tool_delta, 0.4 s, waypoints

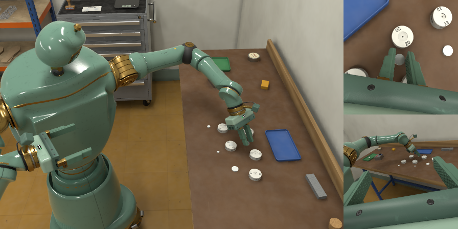R -271 664 663, 82 7 57, 57 -1 -82, 110. L 291 929 915, 36 83 -43, -78 1 -63, 19. Camera 980, -1 65 76, 100 1 0

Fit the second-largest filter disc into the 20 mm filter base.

R500500500500500500500 L502499508500498500496
